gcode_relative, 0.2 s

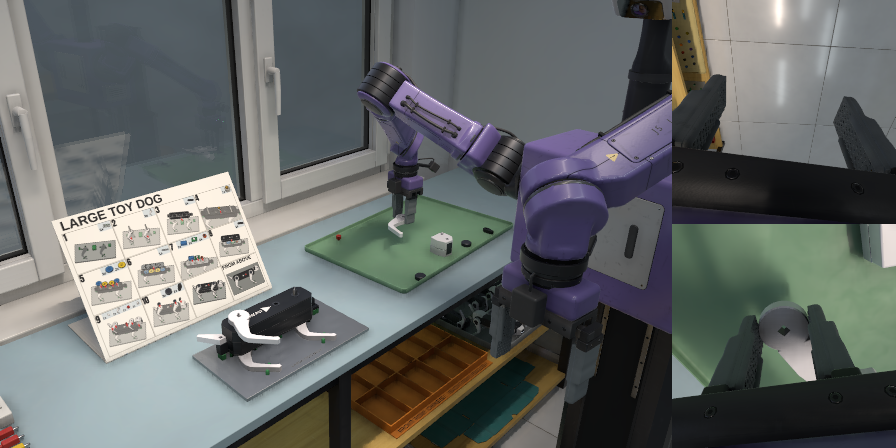R -31 -637 804, 0 -1 -100, 5 100 -1, 41. L 492 150 1017, 0 0 -100, 0 100 0, 94. Base. Camera 1026 476 1461, -54 -73 -41, -80 60 -1

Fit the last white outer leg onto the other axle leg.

T1 G91 G1 X57.8 Y20.2 Z9.1 A-0.1 B0.0 C7.6 S0.9
